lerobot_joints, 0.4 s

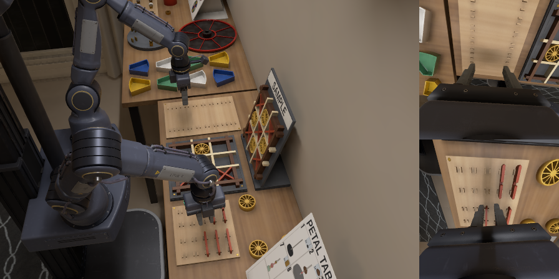R joints 16 26 15 112 -37 48 -74, 416 -249 61, 0 0 -100, 99 13 0, 22. L joints 4 16 0 112 -25 53 13, 401 274 112, 0 0 -100, 4 -100 0, 64. Torso joints 434. Base. Camera 372 -904 1073, 7 69 -72, 99 -13 -3
{"right_j1.pos": 16.0, "right_j2.pos": 25.7, "right_j3.pos": 15.2, "right_j4.pos": 112.3, "right_j5.pos": -36.9, "right_j6.pos": 48.1, "right_j7.pos": -73.5, "right_grip.pos": 20, "left_j1.pos": 4.4, "left_j2.pos": 16.3, "left_j3.pos": -0.4, "left_j4.pos": 111.6, "left_j5.pos": -25.3, "left_j6.pos": 53.1, "left_j7.pos": 13.4, "left_grip.pos": 58, "t1.pos": 433.6, "forward.pos": 0.0, "left.pos": 0.0, "turn_left.pos": 0.0}

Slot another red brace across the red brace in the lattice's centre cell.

{"right_j1.pos": 22.0, "right_j2.pos": 23.5, "right_j3.pos": 12.6, "right_j4.pos": 111.0, "right_j5.pos": -34.7, "right_j6.pos": 47.7, "right_j7.pos": -76.3, "right_grip.pos": 20, "left_j1.pos": 4.4, "left_j2.pos": 16.3, "left_j3.pos": -0.4, "left_j4.pos": 111.6, "left_j5.pos": -25.4, "left_j6.pos": 53.1, "left_j7.pos": 13.4, "left_grip.pos": 58, "t1.pos": 433.6, "forward.pos": 0.0, "left.pos": 0.0, "turn_left.pos": 0.0}
